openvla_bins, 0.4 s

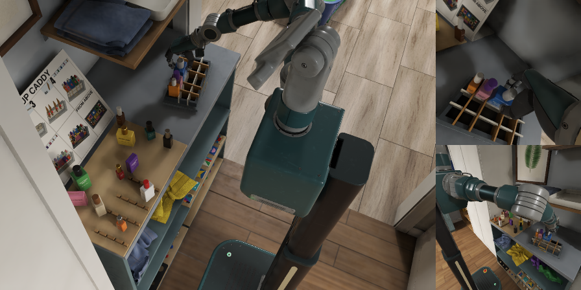R -135 -286 1626, -8 56 82, -97 -23 6, 37, tips 15 20 124, 24 72 125, 6 73 125, -10 42 56, -22 42 50. Base. Camera 1321, 6 -54 -84

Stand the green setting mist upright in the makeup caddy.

124 126 81 127 131 133 132 128 124 128 128 132 128 128 132 128 128 126 133 128 126 133 128 128 128
